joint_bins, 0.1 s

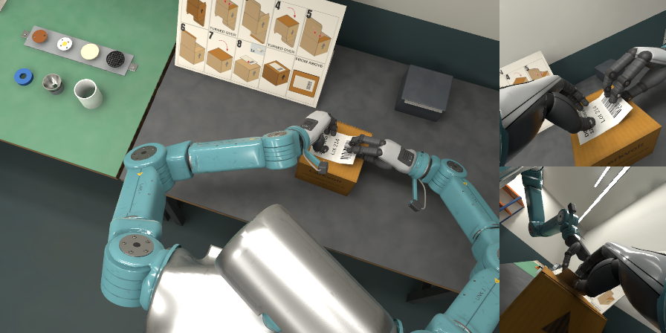R joints 62 35 -92 61 11 65 53, 489 -72 974, 5 87 -50, 5 50 87, 5, tips 15 35 123, 21 55 125, 3 56 125. L joints 50 24 -65 109 18 -70 77, 496 -5 972, 10 -38 -92, -99 4 -13, 26, tips 15 -26 124, 21 -68 125, 4 -68 125. Torso joints 369. Base. Camera 12 24 2102, 30 11 -95, 32 -95 0

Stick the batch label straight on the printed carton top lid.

128 129 128 130 128 127 128 101 128 123 128 128 130 128 128 131 128 127 124 127 124 125 128 129 72 128 128 128 128 128 128 128 128 128 128 128 128 128
